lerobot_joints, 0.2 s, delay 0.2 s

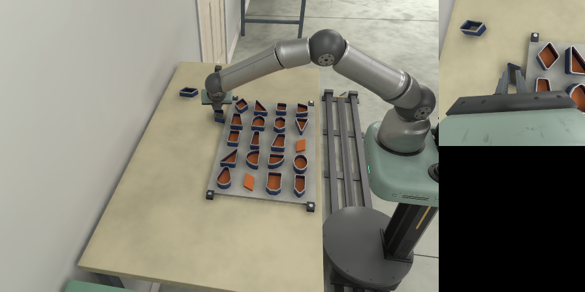R joints -16 51 -19 75 -26 52 98, 704 -76 77, 15 -56 -81, -98 -21 -3, 15. Torso joints 507. Base. Camera 441 1004 915, 17 -70 -69, -98 -19 -5
{"j1.pos": -15.8, "j2.pos": 50.6, "j3.pos": -19.2, "j4.pos": 74.6, "j5.pos": -25.9, "j6.pos": 52.3, "j7.pos": 98.0, "grip.pos": 14, "t1.pos": 506.6, "forward.pos": 0.0, "left.pos": 0.0, "turn_left.pos": 0.0}

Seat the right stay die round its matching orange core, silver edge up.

{"j1.pos": -18.0, "j2.pos": 54.6, "j3.pos": -21.9, "j4.pos": 71.5, "j5.pos": -29.4, "j6.pos": 53.1, "j7.pos": 99.3, "grip.pos": 14, "t1.pos": 506.6, "forward.pos": 0.0, "left.pos": 0.0, "turn_left.pos": 0.0}
